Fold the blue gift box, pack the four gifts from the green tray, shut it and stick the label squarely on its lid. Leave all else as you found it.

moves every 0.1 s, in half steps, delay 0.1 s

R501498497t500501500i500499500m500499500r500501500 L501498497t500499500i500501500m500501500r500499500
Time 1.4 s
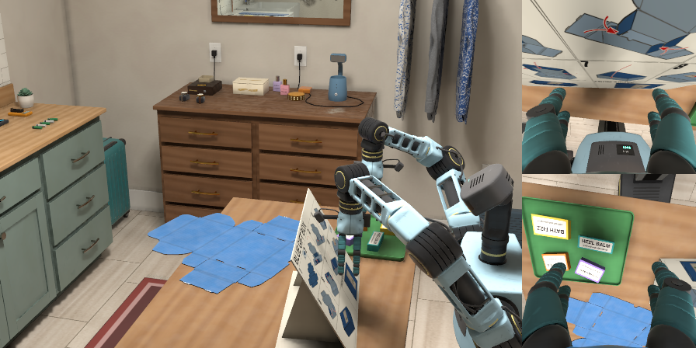C522 R579708720500600500486500401112t519434631i519566631m481566631r481434631e641690746 L554713638500600500514500599112t519566631i519434631m481434631r481566631e590674572

Rt500512500i500488500m500488500r500512500 L502488499t500488500i500512500m500512500r500488500
R502494499 L503468498
R503494498t500511499i500489499m500489499r500511499 L503464498t500489500i500511500m500511500r500489500
R503494498t500511499i500490499m500490499r500510499 Lt500489500i500511500m500511500r500489500
Rt500512500i500489500m500489500r500511500 L502488496t500489500i500511500m500511500r500489500
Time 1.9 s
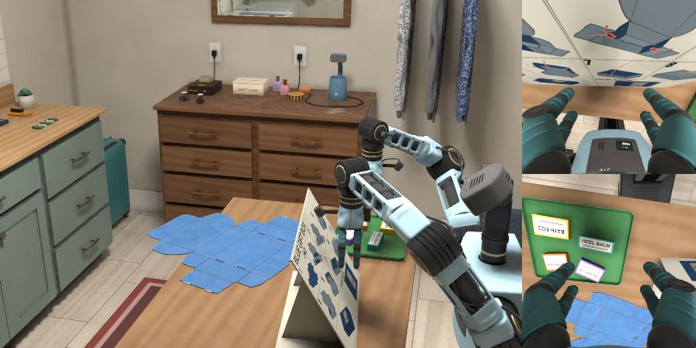C522 R580708720500600500486500401085t519450631i519552631m481552631r481448631e641690746 L554708638500600500514500599086t519551631i519448631m481448631r481552631e590673573

Rt500513500i500488500m500488500r500512500 L501496497t500489500i500511500m500511500r500489500
Rt500513500i500488500m500488500r500512500 Lt500489500i500511500m500511500r500489500
Rt500512500i500488500m500488500r500512500 Lt500489500i500511500m500511500r500489500
Rt500512500i500488500m500488500r500512500 Lt500489500i500511500m500511500r500489500
Rt500512500i500488500m500488500r500512500 Lt500488500i500511500m500511500r500488500
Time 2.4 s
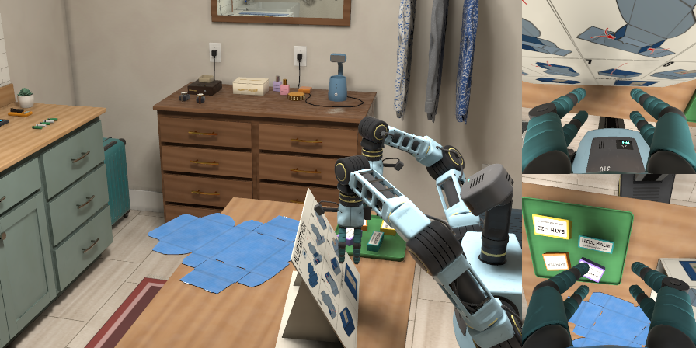C522 R579708720500600500486500401048t519470631i519534631m481534631r481466631e641689746 L554708638500600500514500599052t519533631i519464632m481464632r481536632e590673574

R502498496t500507500i500488500m500488500r500512500 L502498496t500488500i500512500m500512500r500488500
R504496495t500505500i500493500m500493500r500507500 Lt500494499i500512499m500512499r500488499
Rt500503500i500495500m500495500r500505500 Lt500495499i500506499m500506499r500494499
Rt500503499i500495499m500495499r500505499 L502500496t500498499
Rt500510497i500484495m500484495r500516495 L502500496t500493499i500509498m500509498r500491498
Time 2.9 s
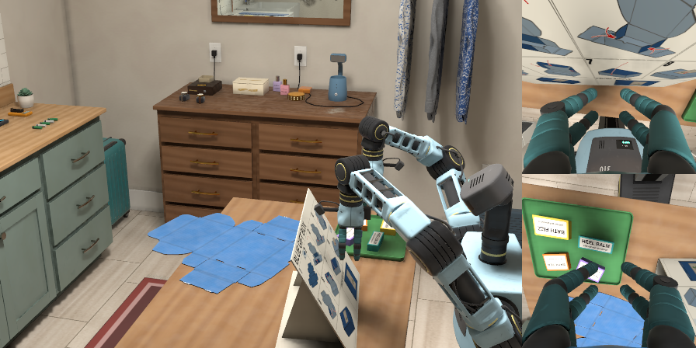C522 R580707720500600500486500401027t519479631i519523631m481523631r481477631e641689746 L554708638500600500514500599028t519521631i519477631m481477631r481523631e590673574

Rt500504499i500494498m500494498r500506498 Lt500501500i500501500m500501500r500499500
Rt500508498i500488496m500488496r500512496 Lt500494498i500510497m500510497r500490497
Rt500495502i500506503m500506503r500494503 Lt500502501i500499501m500499501r500502501
R501496497i500507503m500507503r500493503 L501494497i500498501m500498501
R501488497e501484497 L501488497e501488502
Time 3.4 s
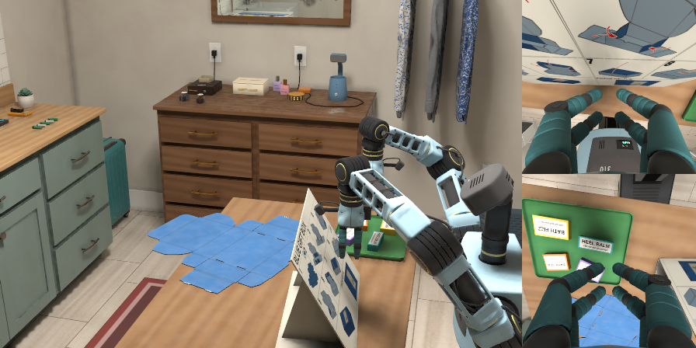C522 R580707720500600500486500401018t519482631i519517630m481517630r481483630e641689746 L554708637500600500514500599021t519519631i519482630m481482630r481518630e590673573

R501478497e502474499 L501478497e501478502
R503468498e502464499 L503468498e500466500
R503460498e500458500 L503460498e500460500
R503450498e500452500 L503450498e498454501
R501442497e496446498 L501442497e499448503
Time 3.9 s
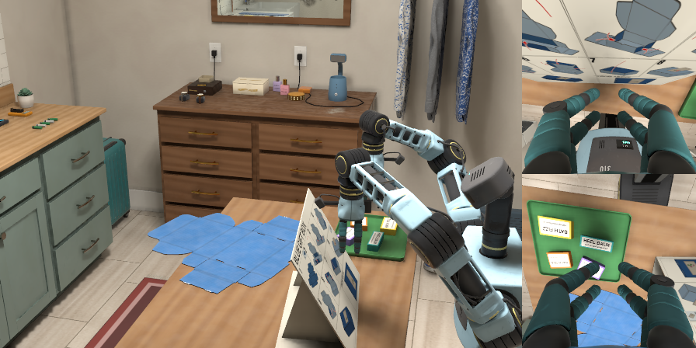C522 R580702720500600500486500401024t519480631i519520631m481520631r481480631e642684745 L554702637500600500514500599024t519520631i519480631m481480631r481520631e590669573

R501432497e495440496 L501434497e500446504
R501434497e498440497 L502436496e500444504
R503436498e498442497 L503438498e499446503
R503442498e499444498 L503442498e499446503
R502444496e499446498 L502444499e499448503
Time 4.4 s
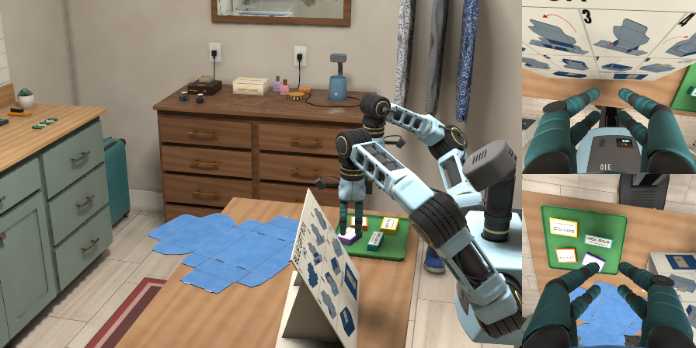C522 R580688720500600500486500401024t519480631i519520631m481520631r481480631e641670745 L554688637500600500514500599024t519520631i519480631m481480631r481520631e591655574

R501448497e498448501 L501448497e498448501
R501446497e498446501 L501448497e498448501
R501444497e500446500 L502446496e498446501
R502444496e500446500 L502446496e498446501
R503444498e499444498 L503444498e498446501
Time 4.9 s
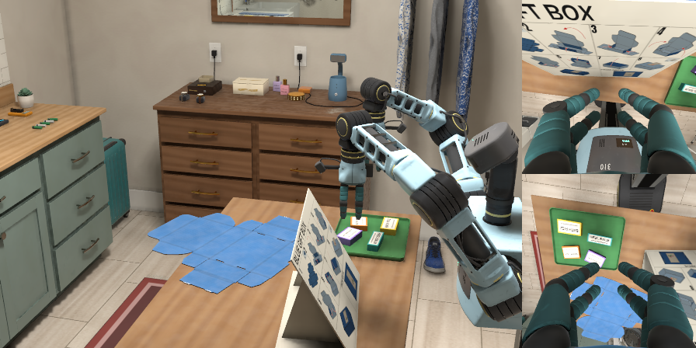C522 R580677720500600500486500401024t519480631i519520631m481520631r481480631e641659745 L554677637500600500514500599024t519520631i519480631m481480631r481520631e591644574

R503446498e500446500 L503444498e498446501
R502446499e500446500 L502446499e498446501
R501444497e497444499 L501444497e498446501
R502444496e497444499 L501446497e498446501
R502442496e497444499 L502442496e498446501
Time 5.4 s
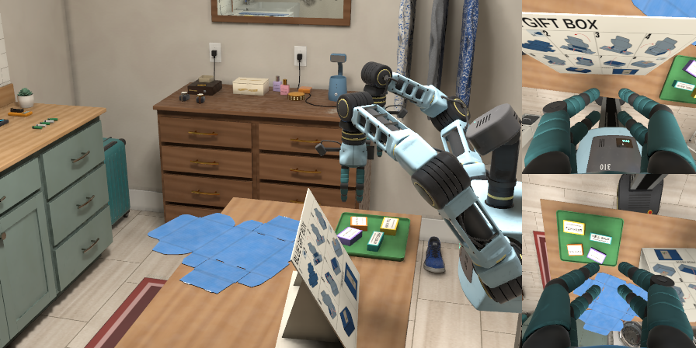C522 R580665720500600500486500401024t519480631i519520631m481520631r481480631e641648745 L554666638500600500514500599024t519520631i519480631m481480631r481520631e590633574

R502444496e500446500 L502444496e500446500
R503444498e500446500 L502446496e500446500
R503444498e499446498 L502444496e499446503
R502446496e497446499 L502446496e498448501
R501444497e497446499 L503444498e499448503
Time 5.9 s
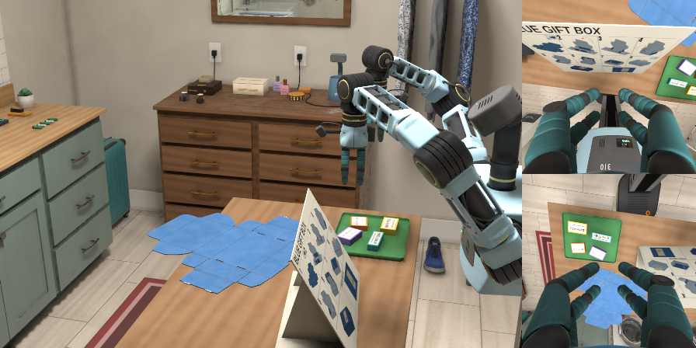C522 R580655720500600500486500401024t519480631i519520631m481520631r481480631e641639745 L554655637500600500514500599024t519520631i519480631m481480631r481520631e591624574

R501446497e497446499 L502448499e498448501
R501446497e500446500 L502446499e498446501
R503444498e500444500 L501444497e498446501
R503444498e500444500 L502444496e498446501
R502442496e499444498 L502444496e500446500
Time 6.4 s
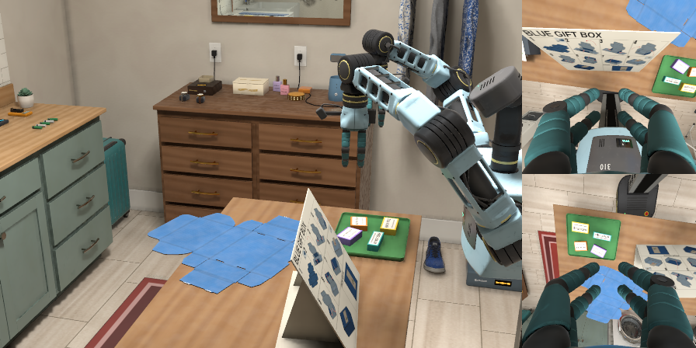C522 R580643720500600500486500401024t519480631i519520631m481520631r481480631e641625745 L554643638500600500514500599024t519520631i519480631m481480631r481520631e591610574

R502444496e497446499 L502444496e500446500
R502444496e497446499 L502446496e498446501
R502446496e498446501 L502446496e498446501
R502444496e500444500 L503446498e498446501
R502446496e500444500 L503446498e498446501
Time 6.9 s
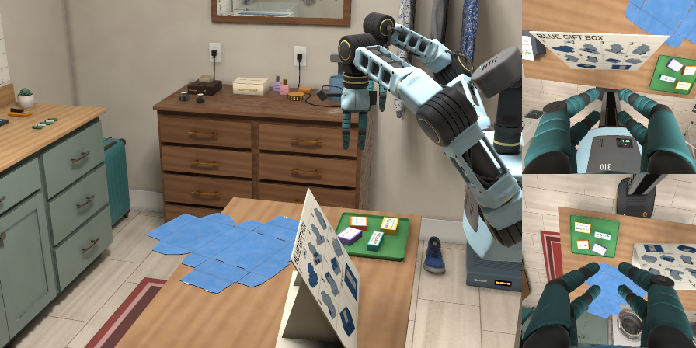C522 R580633720500600500486500401024t519480631i519520631m481520631r481480631e641616745 L554633637500600500514500599024t519520631i519480631m481480631r481520631e591601574

R503450498e499448503 L502450496e497446499
R503458498e500452504 L502458496e498448497
R502466499e499462503 L502466496e498460497
R501476497e498474501 L502476496e497474499
Le498488501
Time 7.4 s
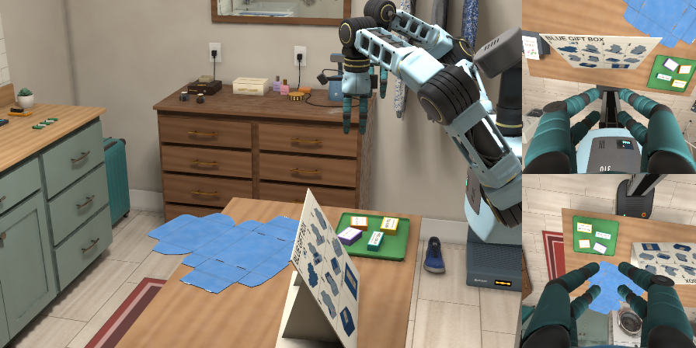C522 R580623720500600500486500401024t519480631i519520631m481520631r481480631e642605746 L554624638500600500514500599024t519520631i519480631m481480631r481520631e590589573

hold
hold
hold
B499499501
B498496503
L503498498 B495492506
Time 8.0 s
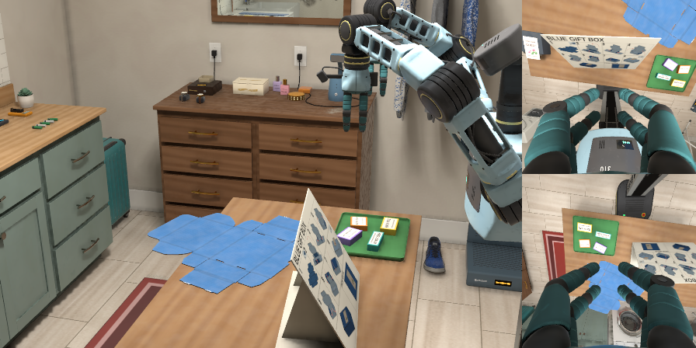C522 R579623720500600500486500401024t519480631i519520631m481520631r481480631e642604746 L554623637500600500514500599024t519520631i519480631m481480631r481520631e591588574

B491486509
B487481512
B485476516
B482472519
B479467522
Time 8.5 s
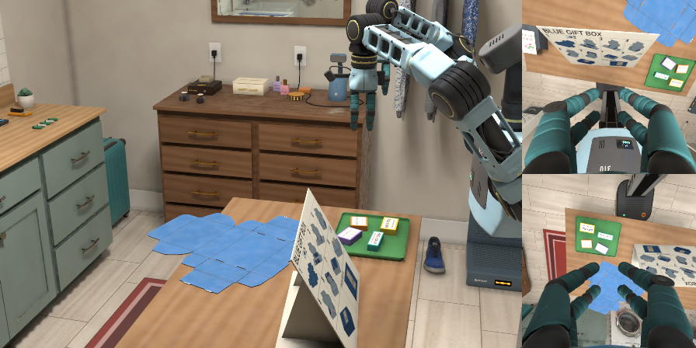C522 R582623723500600500490500401024t519480631i519520631m481520631r481480631e644604752 L559623640500600500511500599024t519520631i519480631m481480631r481520631e599588578

B476462525
B474458528
B472454530
B470451533
B467447535
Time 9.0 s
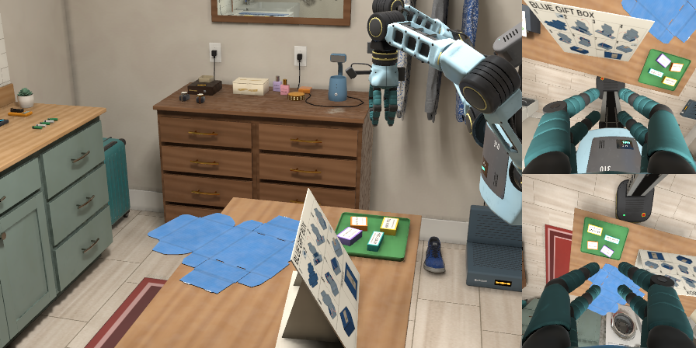C522 R588623734500600500499500400024t519480631i519520631m481520631r481480631e647604768 L573623650500600500502500600024t519520631i519480631m481480631r481520631e618588591

B465444537
B464441539
B463439541
B462437542
B461435542
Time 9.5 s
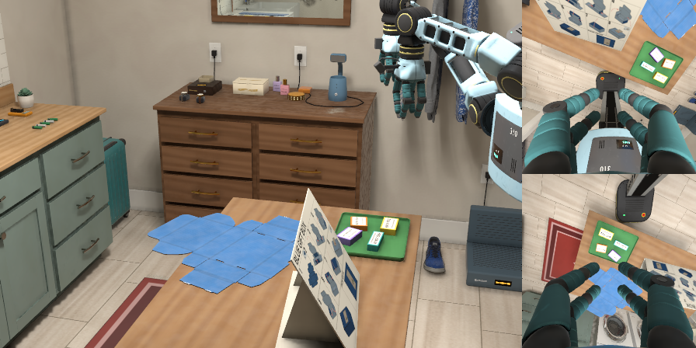C522 R597623753500600500514500401024t519480631i519520631m481520631r481480631e649604798 L594623667500600500487500599024t519520631i519480631m481480631r481520631e650588619

B460433543
B459433544
B459433545
R504498500 B459433545
B460432544
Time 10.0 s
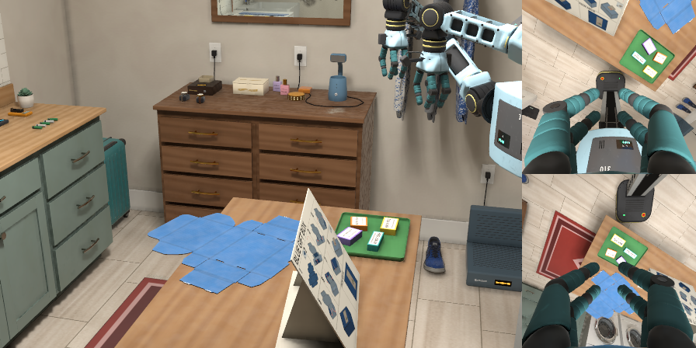C522 R602623773500600500527500404024t519480631i519520631m481520631r481480631e648604821 L611623687500600500473500596024t519520631i519480631m481480631r481520631e671588643

B460433544
B461435543
B462437542
B463438540
B464440539
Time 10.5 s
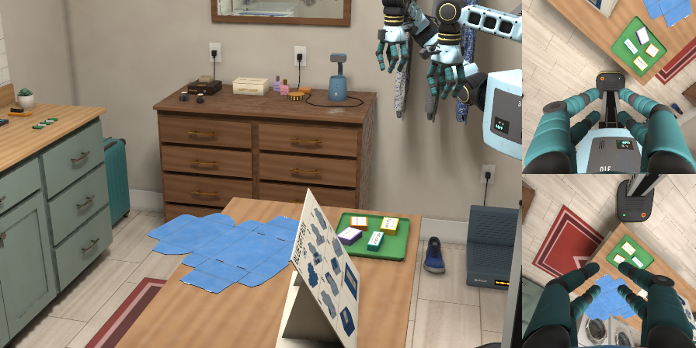C522 R604623796500600500543500410024t519480631i519520631m481520631r481480631e640604854 L628623713500600500457500590024t519520631i519480631m481480631r481520631e695588683

B465444538
B467447536
B469450533
B471453530
B474458528
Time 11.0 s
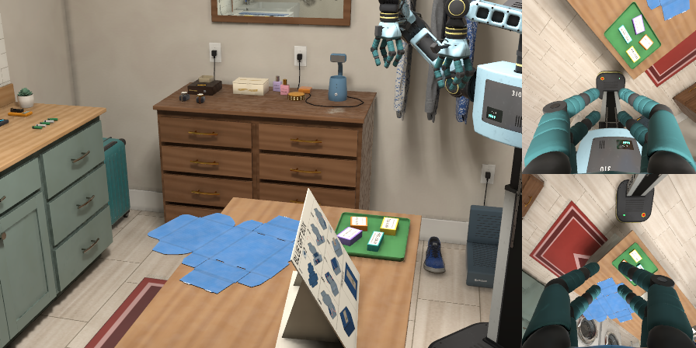C522 R603623812500600500554500416024t519480631i519520631m481520631r481480631e633604872 L637623733500600500447500585024t519520631i519480631m481480631r481520631e706588708

B476462526
B479466523
B481470519
B484476516
B487481513
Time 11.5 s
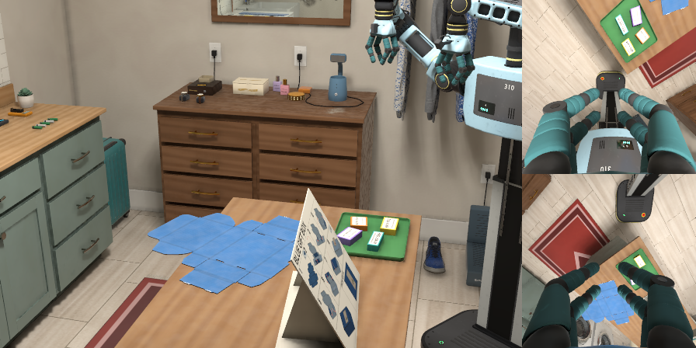C522 R601623825500600500561500421024t519480631i519520631m481520631r481480631e625604888 L642623749500600500439500579024t519520631i519480631m481480631r481520631e714588732

B491485510
B494490507
hold
B499498501
B501495502
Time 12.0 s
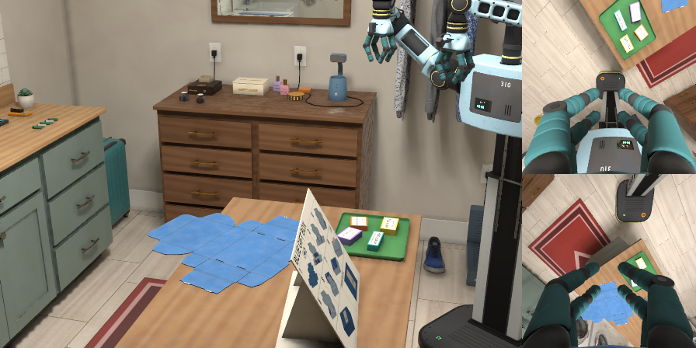C522 R600623829500600500563500423024t519480631i519520631m481520631r481480631e623604891 L643623754500600500437500577024t519520631i519480631m481480631r481520631e715589737

B501491505
B502487507
B502482509
B502478511
B503474513
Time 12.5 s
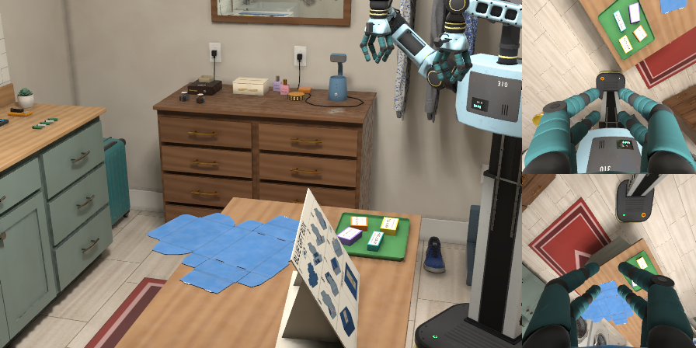C522 R597622829500600500565500424024t519480631i519520631m481520631r481480631e618604893 L641623755500600500435500576024t519520631i519480631m481480631r481520631e713588741

B504470515
B504466518
B504463520
B505460521
B506456522
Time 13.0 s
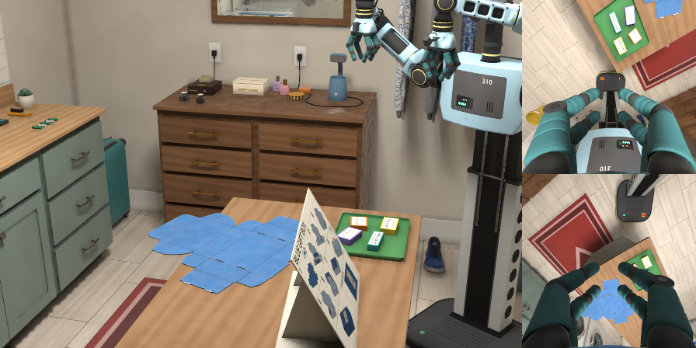C522 R585623833500600500569500428024t519480631i519520631m481520631r481480631e603604898 L633623762500600500431500573024t519520631i519480631m481480631r481520631e706588751

B506453524
B506450526
B507447527
B507444529
B508442530
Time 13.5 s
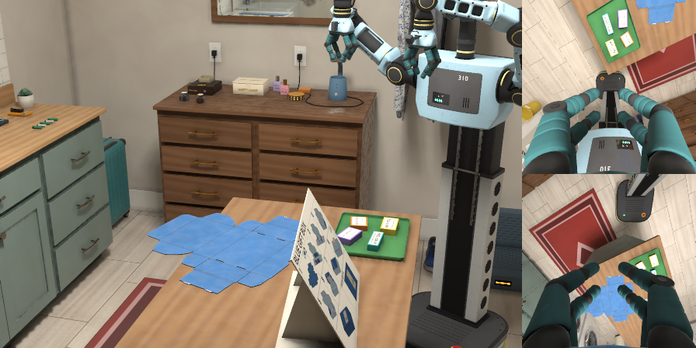C522 R564623839500600500576500435024t519480631i519520631m481520631r481480631e572604906 L619623773500600500424500565024t519520631i519480631m481480631r481520631e691588771

B508440531
B508439532
B508437533
B509435533
B509434534
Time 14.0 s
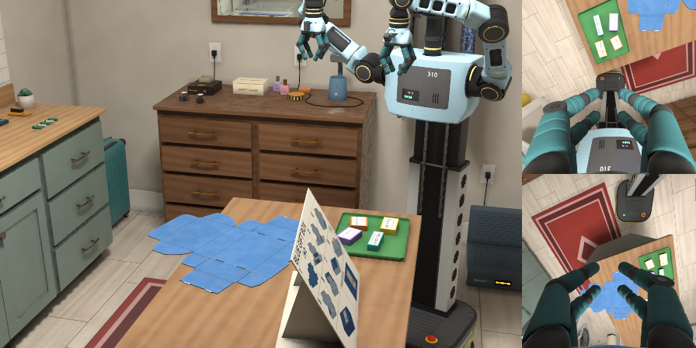C522 R542623842500600500582500443024t519480631i519520631m481520631r481480631e547604909 L604623782500600500418500557024t519520631i519480631m481480631r481520631e677588786

B509433534
B509430533
B509431535
B510432536
B511432537
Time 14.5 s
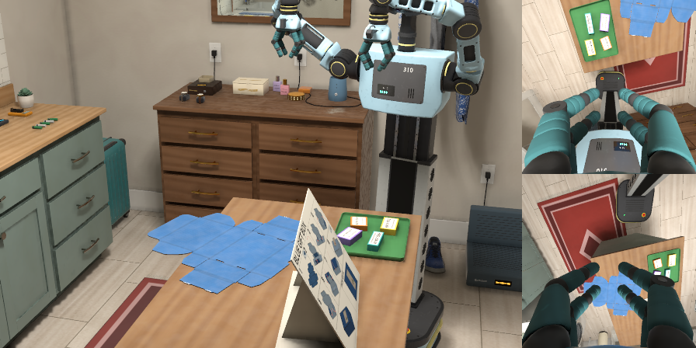C522 R515622841500600501589501454024t519480631i519520631m481520631r481480631e502607911 L584623790500600501411499546024t519520631i519480631m481480631r481520631e645590808

B510434535
B508435533
B507436533
B508438533
B509439532
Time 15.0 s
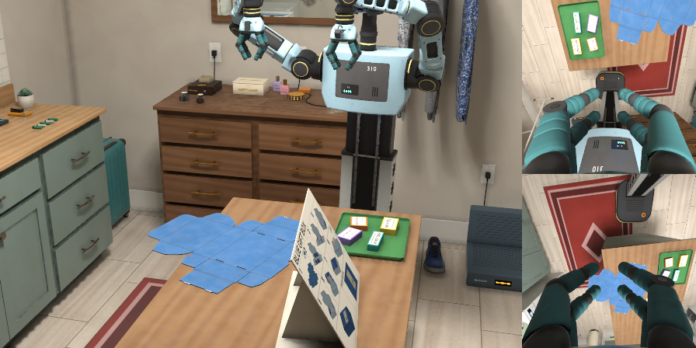C522 R490622843500600499593500465024t519480631i519520631m481520631r481480631e474608910 L564622799500600500407500536024t519520631i519480631m481480631r481520631e627589821

L488502488 B509440531
B508442530
B507442527
B507442527
B506448526
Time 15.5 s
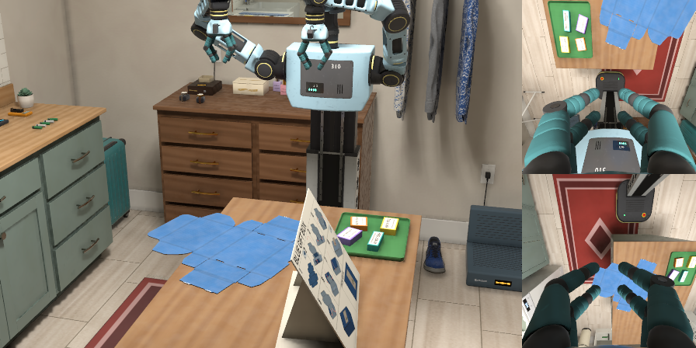C522 R461623837501600500597499475024t519480631i519520631m481520631r481480631e445606901 L539622802501600500403501525024t519520631i519480631m481480631r481520631e609589830

B506454525
B506458524
B505461522
B504463519
B504466517
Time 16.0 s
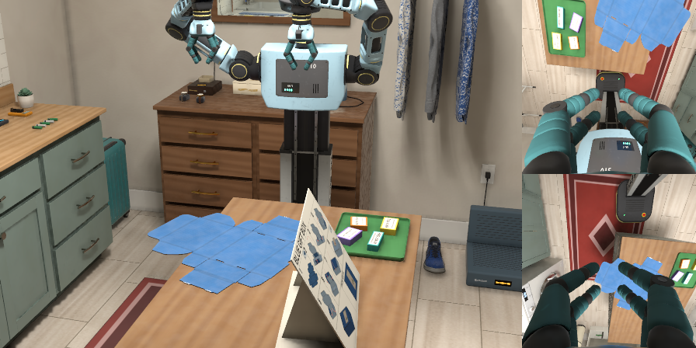C522 R448622829499600500599501484024t519480631i519520631m481520631r481480631e422605893 L530622801500600500401500517024t519520631i519480631m481480631r481521631e594589837

B504470515
B503474514
B503478512
B502482510
B502486507
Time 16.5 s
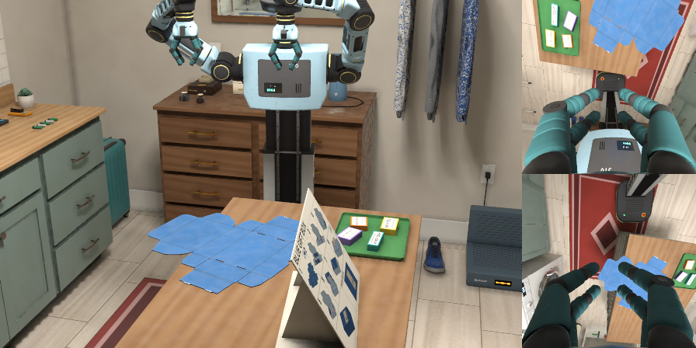C522 R435622825500600500599500489024t519480631i519520631m481520631r481480631e406605886 L518622802500600500401500511024t519520631i519480631m481480631r481521631e581589841

L499502505 B501490505
B501494503
hold
hold
hold
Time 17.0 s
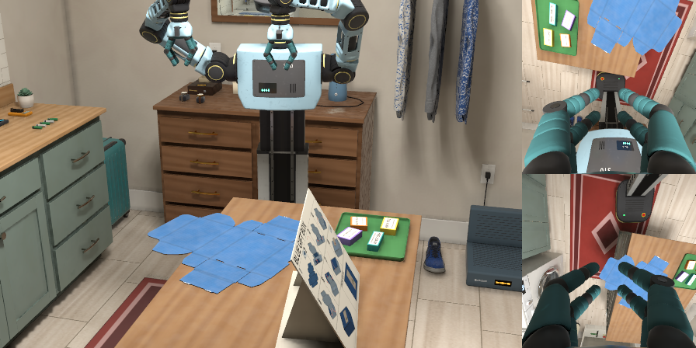C522 R432622824500600500600500490024t519480631i519520631m481520631r481480631e403605885 L515622802500600500400500510024t519520631i519480631m481480631r481521631e579589841

hold
hold
hold
hold
hold
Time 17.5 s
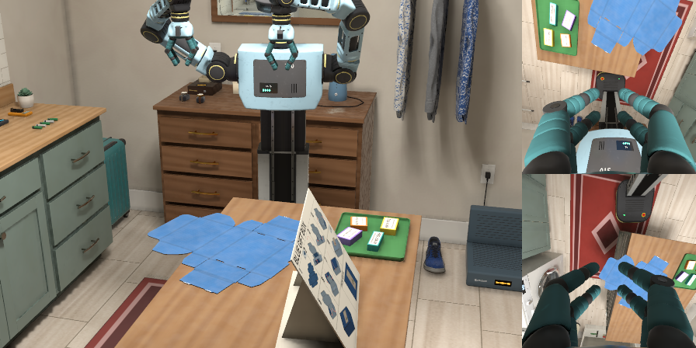C522 R432622824500600500600500490024t519480631i519520631m481520631r481480631e403605885 L515622802500600500400500510024t519520631i519480631m481480631r481521631e578589841

hold
B500499501
B499494506
B497486513
B496478520
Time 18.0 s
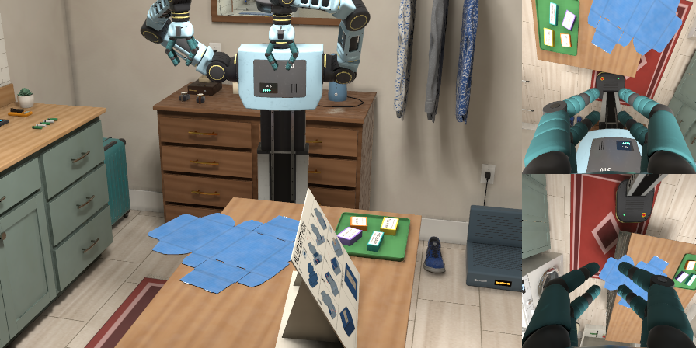C522 R433622823500600500600500491024t519480631i519520631m481520631r481480631e401605884 L516623802500600500400500509024t519520631i519480631m481480631r481521631e577589843

B495470527
B494463534
B493456540
B493451545
B492446550
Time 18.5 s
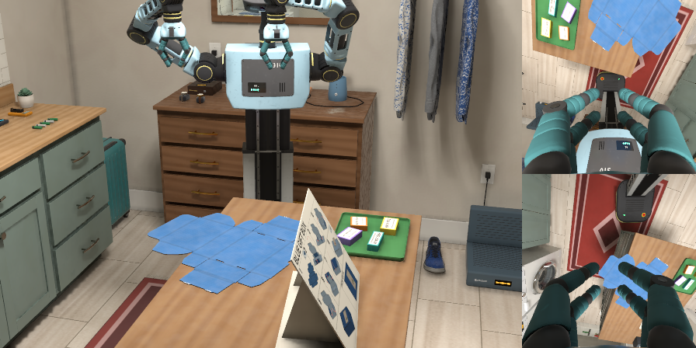C522 R424622819500600500600500503024t519480631i519520631m481520631r481480631e385605874 L510622807500600500400500497024t519520631i519480631m481480631r481521631e565589855

B491443553
L499502503 B491440556
B491437557
B491436558
B491437558
